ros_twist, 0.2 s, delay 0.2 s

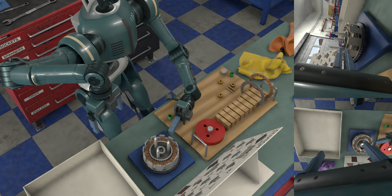R 360 -389 1187, 0 0 -100, 0 100 0, 110. L 477 -174 954, 11 -98 -14, -2 14 -99, 6. Base. Camera 902 -828 2032, -43 51 -74, 81 58 -6

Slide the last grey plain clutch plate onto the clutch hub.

right_twist: {linear: {x: 0.000, y: 0.000, z: 0.000}, angular: {x: 0.00, y: 0.00, z: 0.00}}
right_gripper: {position: 0.110}
left_twist: {linear: {x: 0.020, y: 0.056, z: 0.037}, angular: {x: 0.17, y: -0.08, z: 0.00}}
left_gripper: {position: 0.020}
cmd_vel: {linear: {x: 0.000, y: 0.000}, angular: {z: 0.00}}
